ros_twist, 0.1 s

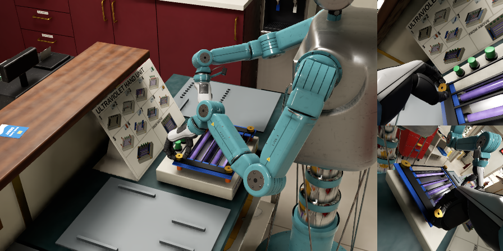R 460 -47 115, 0 0 -100, -35 93 0, 21, tips 16 29 124, 24 65 125, 6 66 125. L 458 204 116, 0 0 -100, -97 -25 0, 19, tips 15 -31 124, 23 -64 125, 6 -65 124. Base. Camera -67 1319 1070, 33 -76 -56, -92 -39 -2

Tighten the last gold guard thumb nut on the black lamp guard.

right_twist: {linear: {x: -0.003, y: 0.000, z: -0.010}, angular: {x: -0.06, y: -0.02, z: -2.11}}
right_gripper: {position: 0.003}
right_thumb: {thumb_x: 0.003, thumb_y: 0.024, thumb_z: -0.012}
right_index: {index_x: -0.002, index_y: -0.012, index_z: -0.004}
right_middle: {middle_x: 0.006, middle_y: -0.017, middle_z: -0.002}
left_twist: {linear: {x: 0.003, y: 0.000, z: -0.004}, angular: {x: 0.01, y: 0.06, z: -2.09}}
left_gripper: {position: 0.003}
left_thumb: {thumb_x: -0.010, thumb_y: 0.075, thumb_z: 0.049}
left_index: {index_x: 0.009, index_y: -0.034, index_z: 0.020}
left_middle: {middle_x: 0.001, middle_y: -0.033, middle_z: 0.026}
cmd_vel: {linear: {x: 0.000, y: 0.000}, angular: {z: 0.00}}
